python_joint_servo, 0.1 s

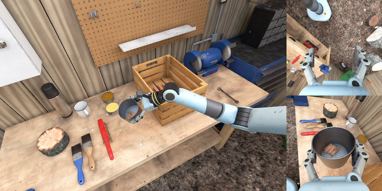R joints 15 30 96 -135 54 -34, 619 -359 207, 81 24 -54, 44 -86 28, 96. L joints 15 145 131 -35 71 -157, 268 331 498, 0 0 -100, 0 100 0, 104. Torso joints 603. Camera 360 35 771, 29 -64 -71, -94 -33 -9
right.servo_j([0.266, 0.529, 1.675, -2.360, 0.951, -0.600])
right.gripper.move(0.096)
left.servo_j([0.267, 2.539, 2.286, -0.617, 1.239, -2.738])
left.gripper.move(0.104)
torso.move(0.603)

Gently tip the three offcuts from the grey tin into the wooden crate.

right.servo_j([0.334, 0.657, 1.661, -2.271, 1.057, -0.661])
right.gripper.move(0.079)
